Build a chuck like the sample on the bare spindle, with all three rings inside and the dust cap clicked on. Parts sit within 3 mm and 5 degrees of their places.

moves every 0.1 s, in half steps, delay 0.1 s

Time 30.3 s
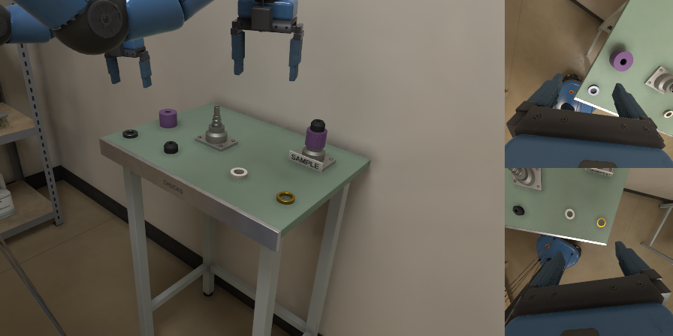C529 R511551430505600504595497471094e453521377 L423588520507600503593494464094e372540454

hold
B502503501
B507510505
B514519509
B520528512
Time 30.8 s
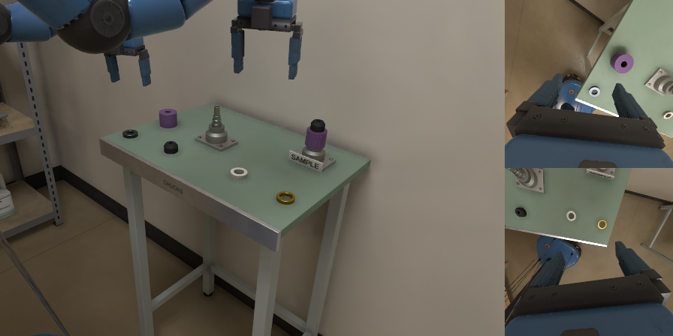C529 R511551433505600505596497471094e453521380 L421587523507600504594495465094e371540456

B525534515
B527538517
B528538517
B525535516
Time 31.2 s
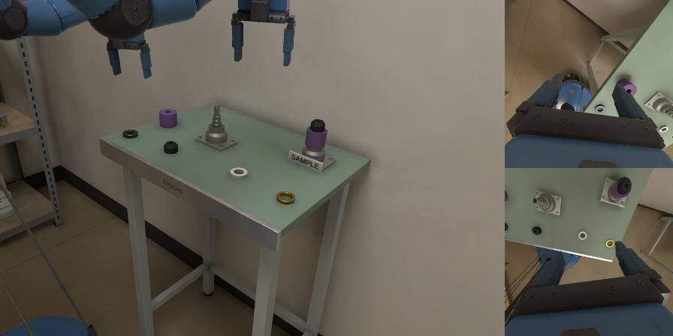C529 R510552461504600505597497476094e455521401 L416588546507600504595494470094e370540473

B521529513
B516522510
B510513506
hold
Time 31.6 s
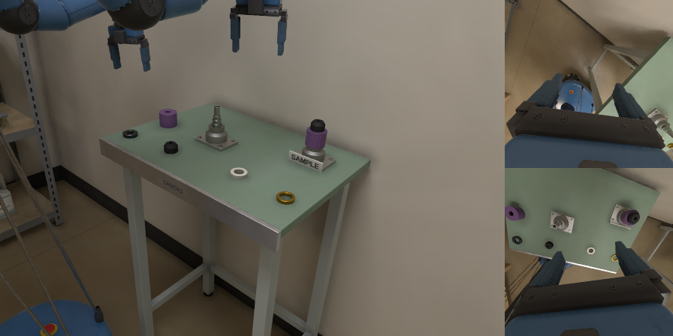C529 R509551480504600504598497479094e455521421 L412588561507600503596494473094e367540490

hold
hold
hold
hold
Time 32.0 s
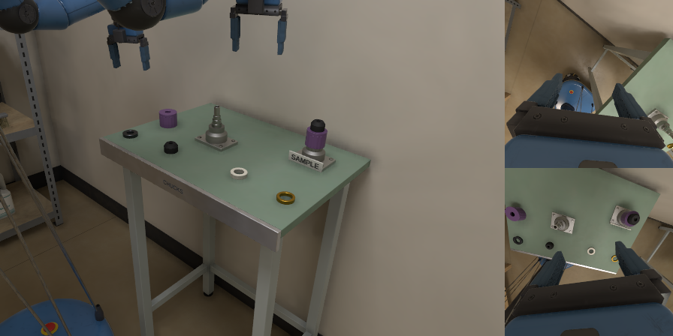C529 R509551480504600505598497480094e455521423 L412588561507600504596494474094e367540491

hold
R499500504
hold
hold
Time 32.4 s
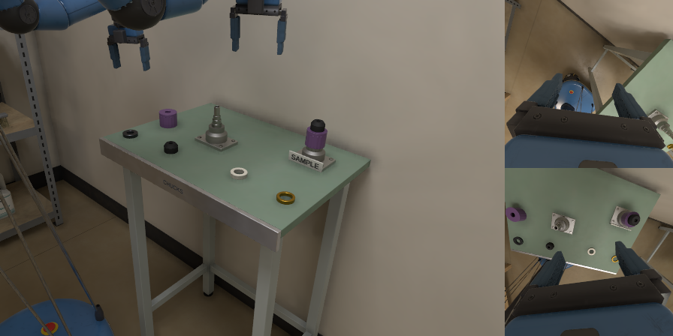C529 R508551481504600505598497480094e455521423 L412588562507600504596494474094e367540491

hold
R502508490508500499488 L490498483
R507520483515500496477 L480500469
R513534470522500496500 L472500456
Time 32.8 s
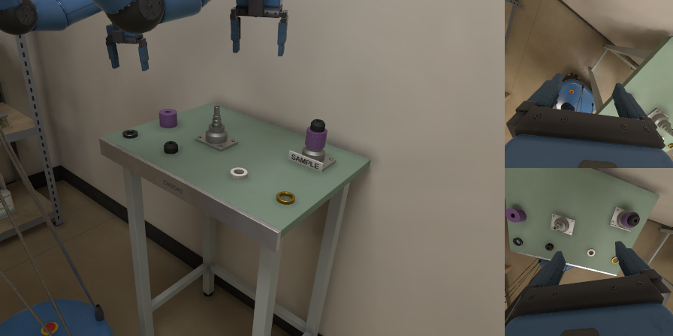C529 R509553479505599509598497480094e455522421 L410588560507600504596494474094e367540490

R517544458531500495465 L468498448
R520554446533502494500 L473498455
R525560439532502493500 L483498469
R526564438528502495500 L493500485
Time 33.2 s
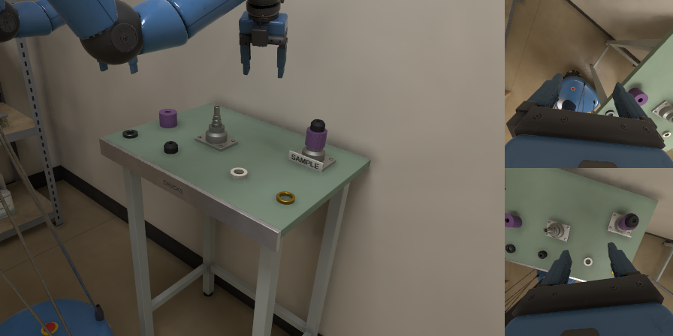C529 R513563470509595530598497478061e449532407 L404588550507600504596494474094e361543480

R525568437524502497500
R525570437518502498500
R524570434512502496500 L499500502
R524568431507502497500
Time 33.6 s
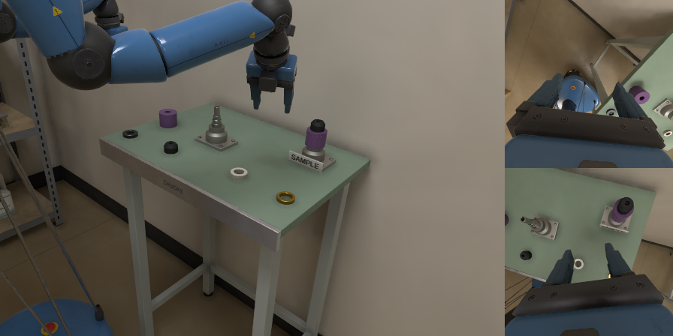C529 R519578456512588545597499477059e443538394 L404588549507600504596494474094e360543479

R522570430
R524570431500502500500
R522572433499502502500
R522568437499502502500
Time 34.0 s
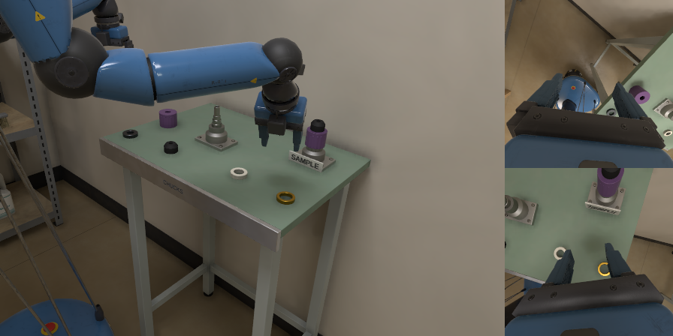C529 R524594441512587547597499476059e441539388 L404588549507600504596494474094e360543479

R519562445500502500500
R512546462
R507530476
R504516488
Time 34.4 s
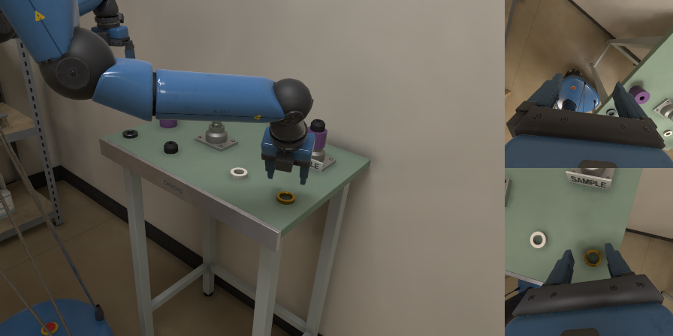C529 R528605431512587547597500475059e444539385 L404588549507600504596494474094e360543479

R501508496
R501504498
hold
hold
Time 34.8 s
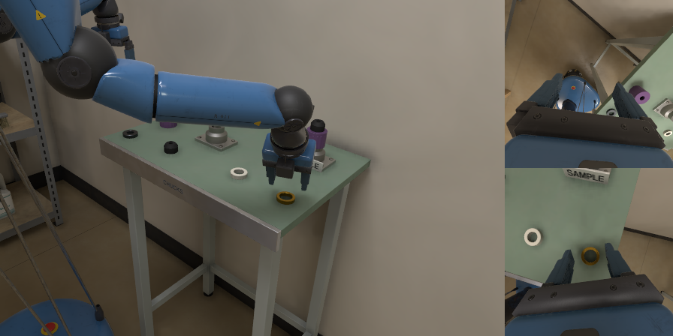C529 R528608429513587547597500475059e445539385 L404588549507600504596494474094e360543479

R498500499
hold
hold
R499514502
R498528503
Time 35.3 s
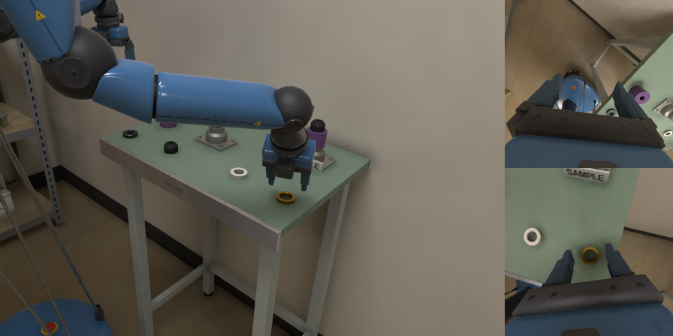C529 R528608429513587547597500475059e445539385 L404588549507600504596494474094e360543479

R499530502
R500524500500500500484
R500514500
R500506500
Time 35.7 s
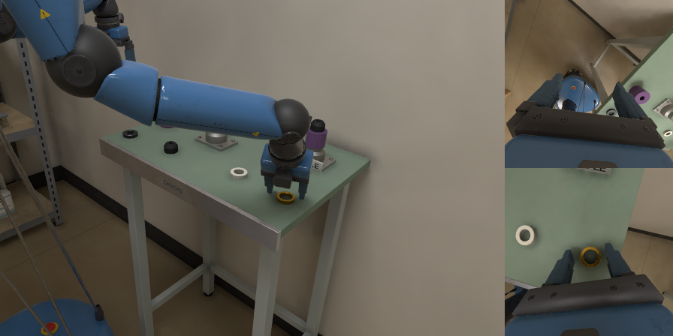C529 R528614429512587547597500475059e446538385 L404588549507600504596494474094e360543479

R500504500
hold
hold
R500498500500500500460
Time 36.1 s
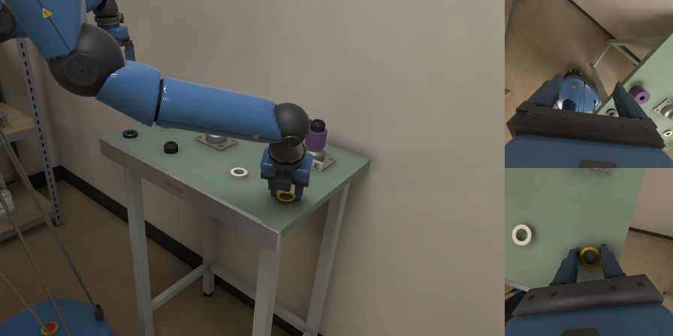C529 R528615430512587547597500474043e447538385 L404588549507600504596494474094e360543479

R500498500500500500460
R500500500500500500490
R500500500500500500490
R499496502500500500490
R492484511
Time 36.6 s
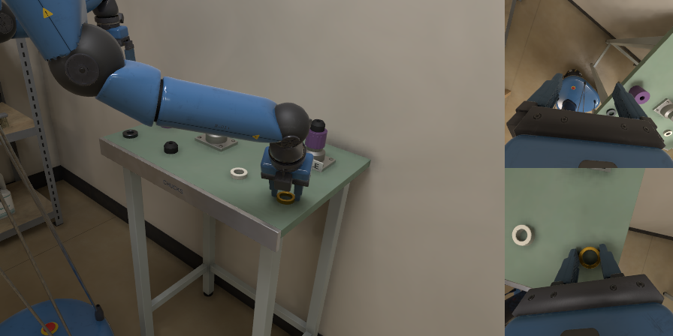C529 R528615430512587547597500474039e447538385 L404588549507600504596494474094e360543479

R483472525
R471460545
R460454565500498500500
R452454576 L499500502
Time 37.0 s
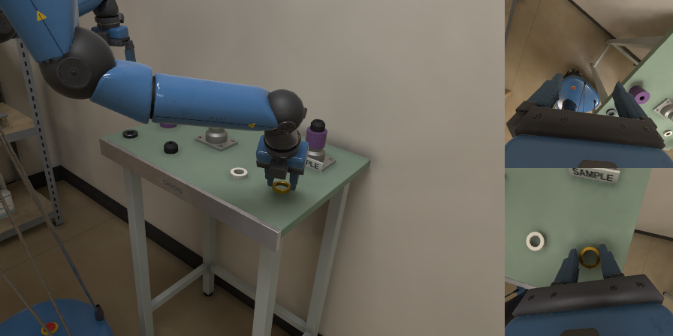C529 R524610435512587547597500474039e442539386 L404588549507600504596495474094e360543479

R448456581502498501500
R449458584502496501500
R449460584
R447462583
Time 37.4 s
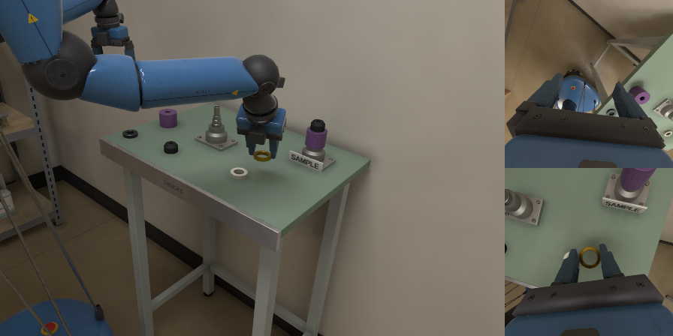C529 R513600453512588547597500476039e436541389 L404588549507600504596494474094e360543479

R447464583502496501500
R447464583
R448466586500496500500
R448468586
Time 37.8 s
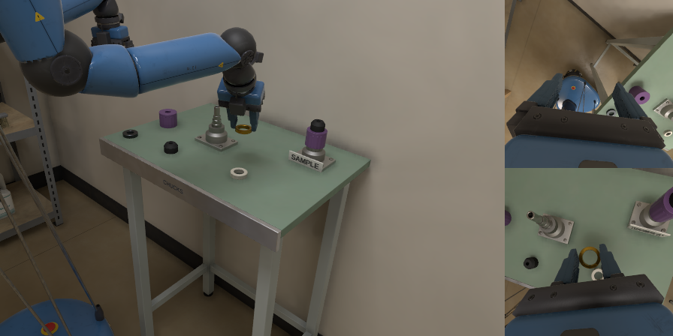C529 R502592471510587547598500478039e433541393 L404588549507600504596494474094e360543479

R448470586
R447476583502498501500
R453484575
R466498552
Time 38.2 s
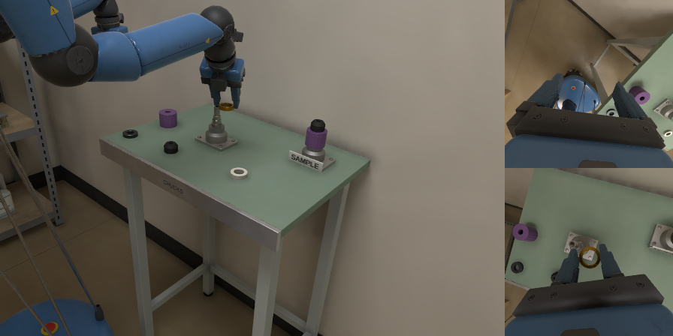C529 R490586490510588547598500480039e433539401 L404588549507600504596494474094e360543479

R482510529
R492514511
R498508503500498500500
R500504500
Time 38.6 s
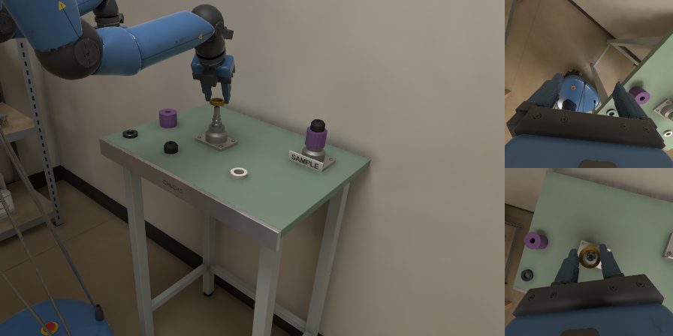C529 R485587498509587548598500480039e433538405 L404588549507600504596494474094e360543479

R501502498
hold
R498500499
hold
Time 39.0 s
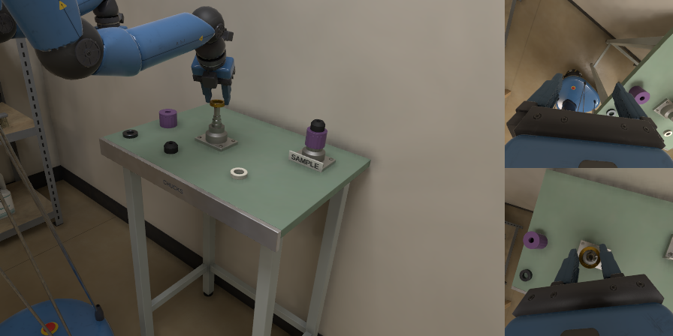C529 R485588498509587548598500481039e433538405 L404588549507600504596494474094e360543479

hold
R500512497
R500528497
R498538499
R500538500
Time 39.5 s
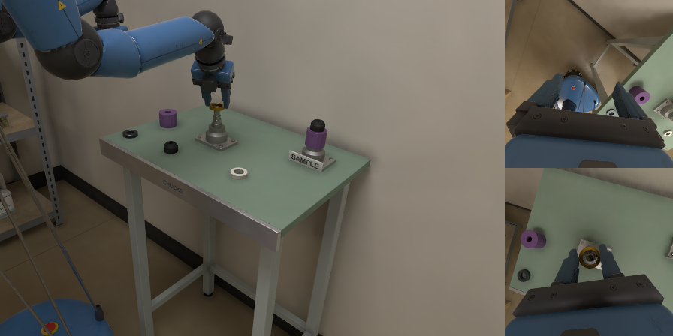C529 R485591497509588548598500481039e433538405 L404588549507600504596494474094e360543479

R500536500
R500532500
R498526499
R498518499
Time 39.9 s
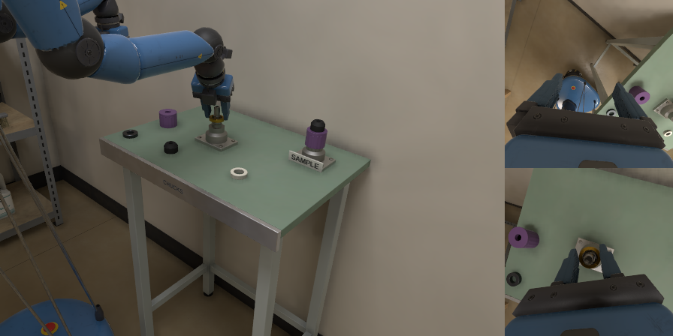C529 R485599498509588548598500481039e434538405 L404588549507600504596494474094e360543479

R498512499
R500510500
hold
hold
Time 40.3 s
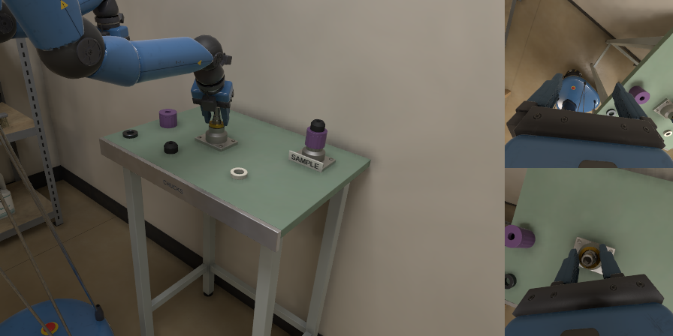C529 R485603498509587548598500481039e434538405 L404588549507600504596494474094e360543479

R498502499500500500527
hold
hold
hold
hold
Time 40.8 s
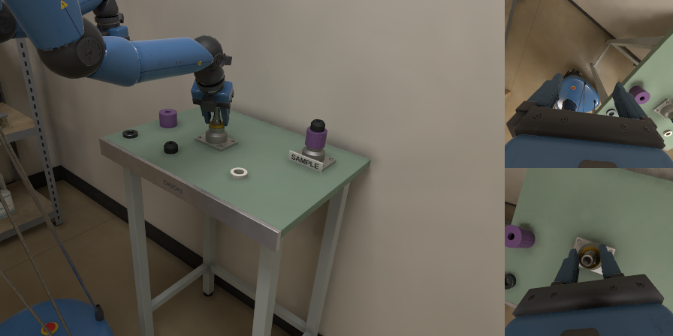C529 R485603497509587548598500481042e434538405 L404588549507600504596494474094e360543479

hold
R500498500
hold
R501496498
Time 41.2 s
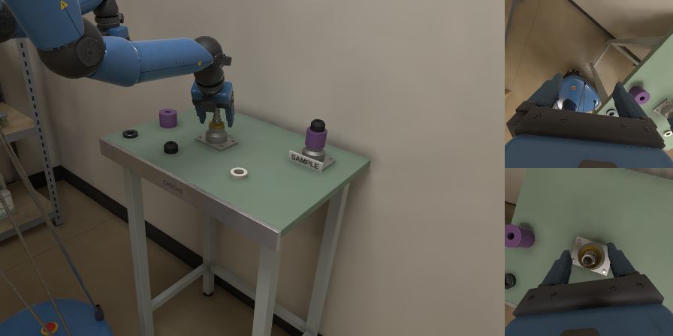C529 R485603497509587548598500481066e434538405 L404588549507600504596494474094e360543479

R501490484
R502484465500502500500
R512482440
R522482420500504500492
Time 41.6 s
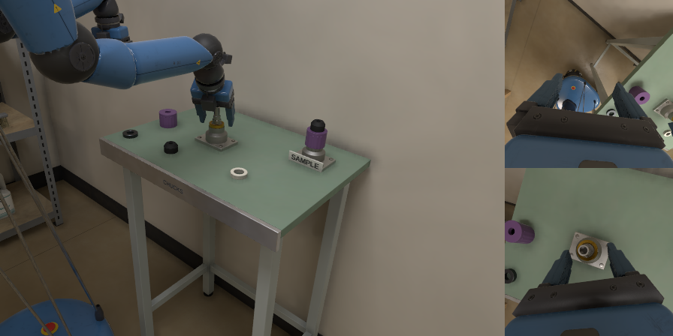C529 R485601494509587548598500480066e432539402 L404588549507600504596494474094e360543479

R530490408500506500500
R536498406497506500500
R541506406497506500500
R542514412
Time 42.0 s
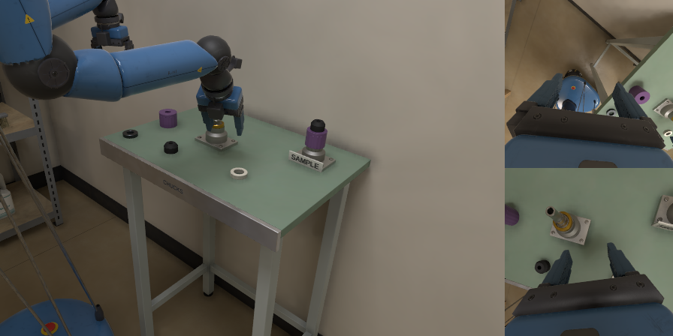C529 R493599472511588547597500476061e428542392 L404588549507600504596494474094e360543479

R539524420497504500500
R535530429497504500500
R524530451498504499500
R513524475
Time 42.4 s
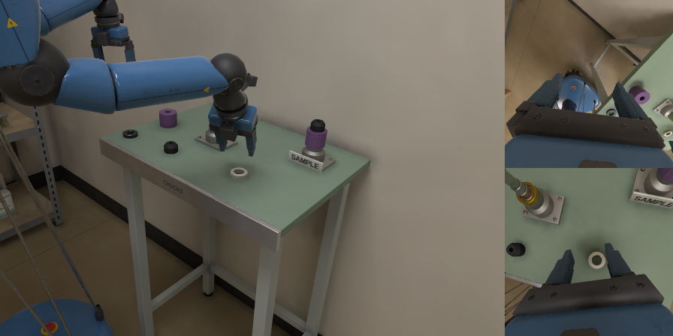C529 R501604455512588545596500474058e427543386 L404588549507600504596494474094e360543479

R505516489
R502510497
R498506499
hold
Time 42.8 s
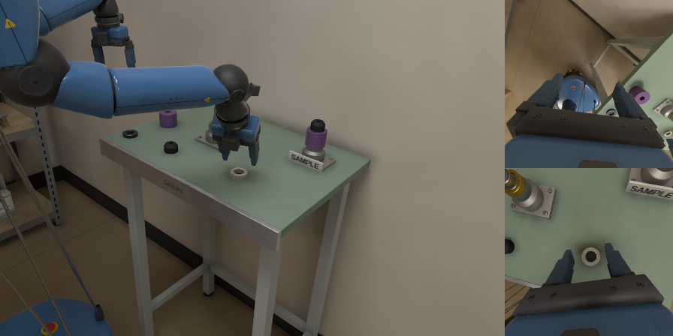C529 R502608453513588545596500473058e427543386 L404588549507600504596494474094e360543479

R500500500
hold
R500500500
hold
R500502500
R500514500
R502528501
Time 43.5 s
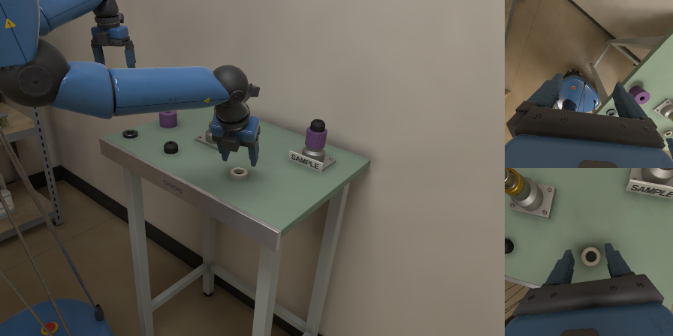C529 R502608453513588545596500473058e427543386 L404588549507600504596494474094e360543479

R503530500
R501524498500500500484
R500514500
R500508500
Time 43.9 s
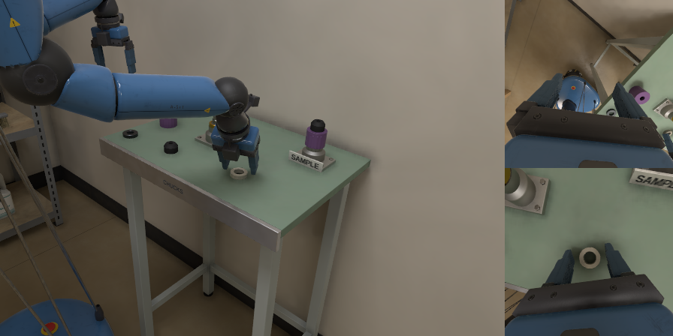C529 R502614453513588545596500473058e428543387 L404588549507600504596494474094e360543479

hold
hold
R500500500500500500460
R500500500500500500460
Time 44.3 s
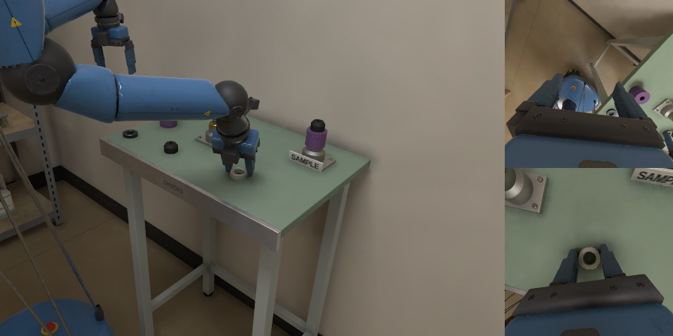C529 R502615453513588545596500473042e429543387 L404588549507600504596494474094e360543479

R499498502500500500490
R495484507500500500490
R492468519500498500490
R485452539
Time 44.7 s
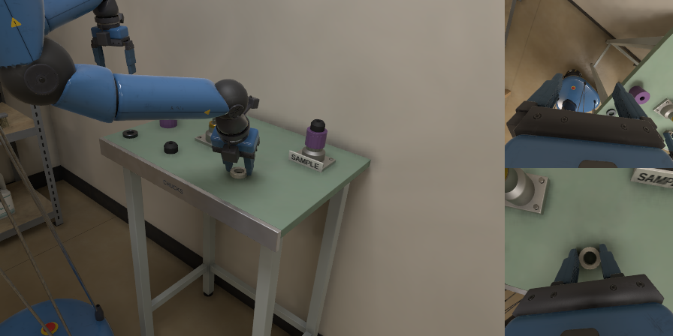C529 R502614454513588545596500473039e428543387 L404588549507600504596494474094e360543479

R478440556500498500500
R475436568500496500500
R473436574502494501500
R471440577502494501500
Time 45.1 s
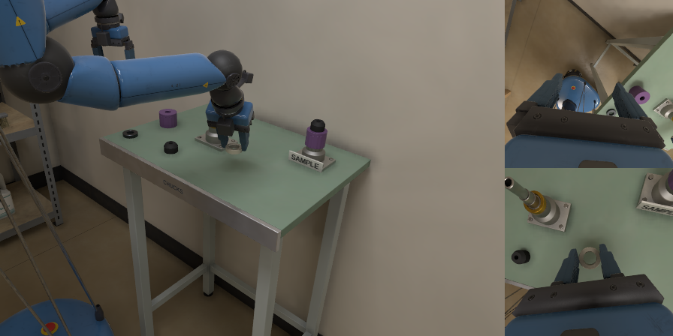C529 R498602465512588545597500475039e428542389 L404588549507600504596494474094e360543479

R471444580
R470448582500496500500
R470452582500494500500
R470464579
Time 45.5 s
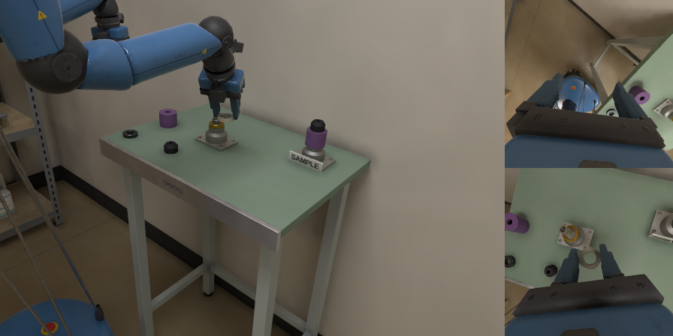C529 R491589482511588546598500478039e431541397 L404588549507600504596494474094e360543479

R473480571502498501500
R481502548502498501500
R492518519
R498516503
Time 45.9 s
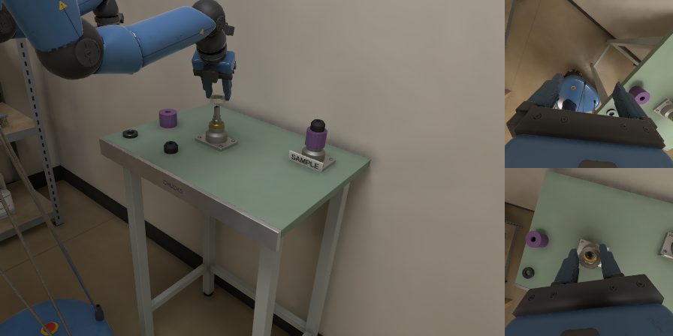C529 R485585497509588546598500480039e434538405 L404588549507600504596494474094e360543479

R498510499
R500506497
hold
R500500500
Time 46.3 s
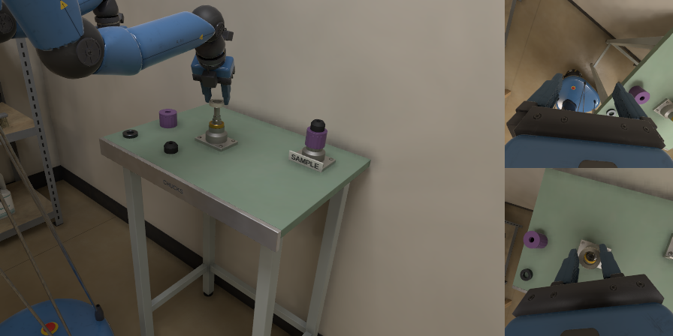C529 R485588498509588546598500481039e433538405 L404588549507600504596494474094e360543479

hold
hold
hold
R500516500
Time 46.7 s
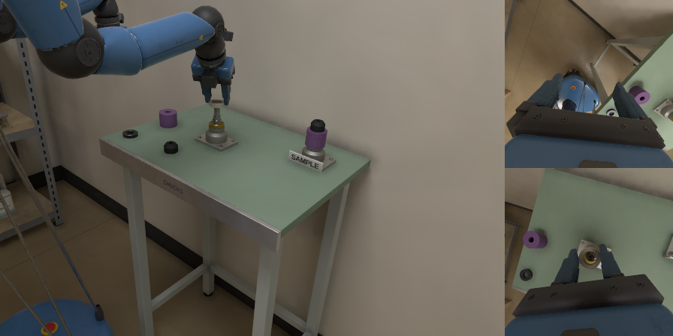C529 R485588498509588546598500481039e433538405 L404588549507600504596494474094e360543479

R500534500
R500540500
R500538500
R500532500
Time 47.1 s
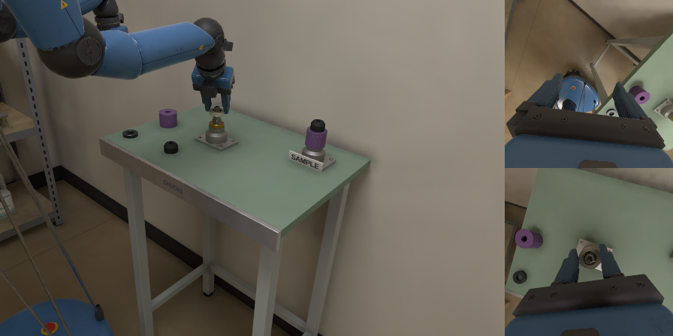C529 R485595498509588546598500481039e434538406 L404588549507600504596494474094e360543479

R500522500
R498514499
R500512500
hold
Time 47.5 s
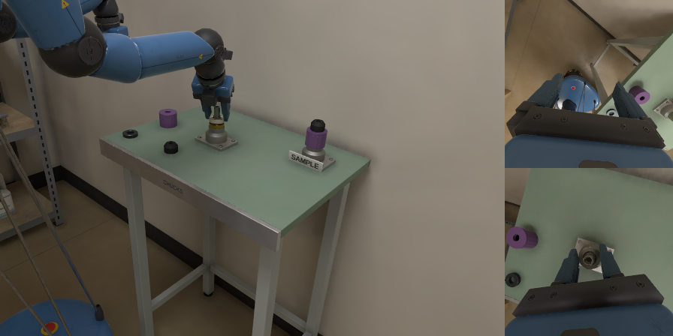C529 R485600498509588546598500481039e434537406 L404588549507600504596494474094e360543479

hold
R500502500
hold
R500502500498500499528
hold
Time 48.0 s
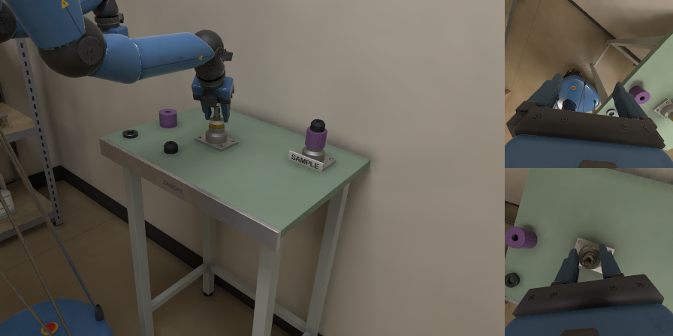C529 R485600498509588547598500481039e434537406 L404588549507600504596494474094e360543479

hold
hold
hold
hold
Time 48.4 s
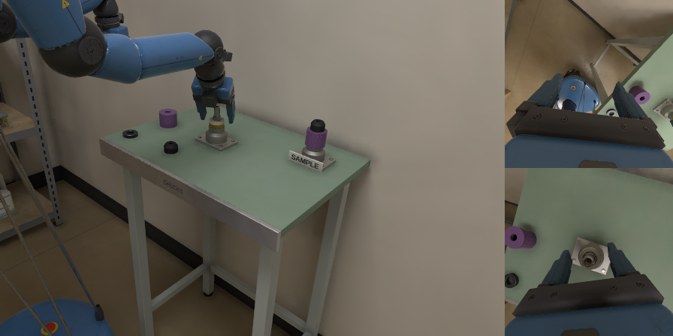C529 R485601498509588546598500481067e434537406 L404588549507600504596494474094e360543479

R498496496
R495486487500498500500
R488476472500496500500
R470464455502492501500
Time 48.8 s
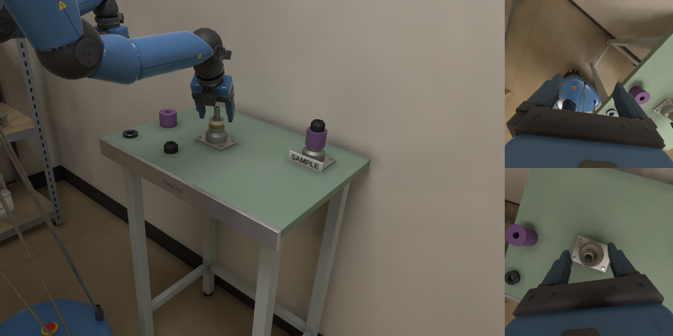C529 R484599496509588546598500482067e433538405 L404588549507600504596494474094e360543479

R449456447502488501500
R426464459500486500500
R407480477500484500492
R397500497500482500500
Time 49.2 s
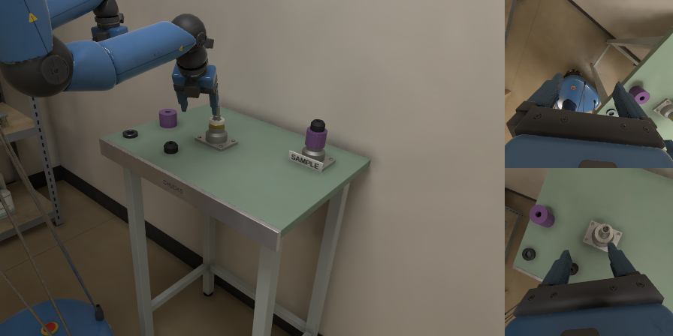C529 R472591486505588547600500490067e425542394 L404588549507600504596494474094e360543479

R396514513500480500500
R400524525499480502500
R402530532500480503500
R407536535502480501500
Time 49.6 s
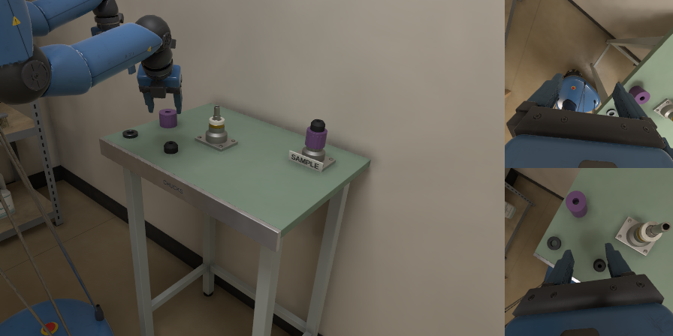C529 R449594490498588547600500505059e419543388 L404588549507600504596494474094e360543479

R410538538502482501500
R418540538502486501500
R427540535502488501500
R449532528500492500500
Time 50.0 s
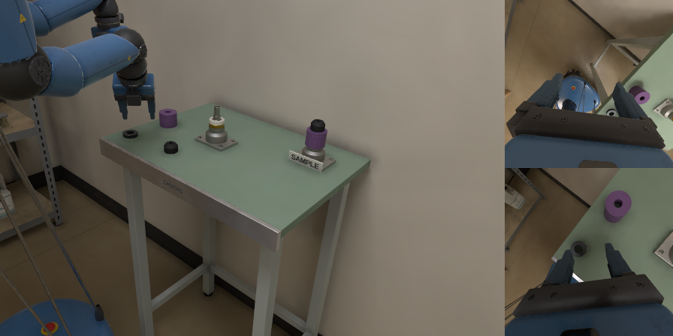C529 R430603497492588547599500517059e417543392 L404588549507600504596494474094e360543479

R469524517500494500500
R484514509
R493508503
R497504500
